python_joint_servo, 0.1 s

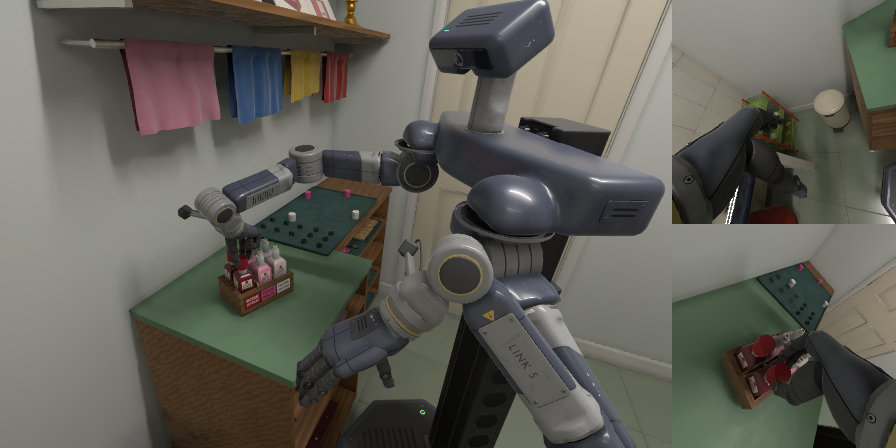R joints 13 86 -95 59 71 -116 148, 546 -179 165, 0 0 -100, -26 -97 0, 23, tips 15 27 124, 24 65 125, 6 65 125, -10 42 56, -22 42 51. L joints 101 61 -56 144 78 -101 27, 293 294 264, 0 0 -100, -100 0 0, 96, tips 15 12 123, 21 -106 124, 4 -106 125, -13 -107 122, -28 -104 102. Torso joints 584. Base. Camera 343 619 678, -6 -89 -45, -100 5 4
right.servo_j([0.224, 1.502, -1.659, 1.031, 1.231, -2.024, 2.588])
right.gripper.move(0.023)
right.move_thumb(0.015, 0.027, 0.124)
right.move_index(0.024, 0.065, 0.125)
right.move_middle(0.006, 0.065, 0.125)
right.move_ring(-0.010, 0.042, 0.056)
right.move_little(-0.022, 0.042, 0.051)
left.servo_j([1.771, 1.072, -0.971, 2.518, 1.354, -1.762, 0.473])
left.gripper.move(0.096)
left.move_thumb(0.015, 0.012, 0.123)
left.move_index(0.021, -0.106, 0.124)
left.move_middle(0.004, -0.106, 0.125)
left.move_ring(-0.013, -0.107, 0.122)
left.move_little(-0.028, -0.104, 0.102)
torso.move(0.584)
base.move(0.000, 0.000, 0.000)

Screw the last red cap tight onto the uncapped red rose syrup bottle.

right.servo_j([0.225, 1.502, -1.659, 1.030, 1.231, -2.022, 2.582])
right.gripper.move(0.010)
right.move_thumb(0.016, 0.031, 0.123)
right.move_index(0.024, 0.063, 0.124)
right.move_middle(0.006, 0.063, 0.124)
right.move_ring(-0.010, 0.043, 0.056)
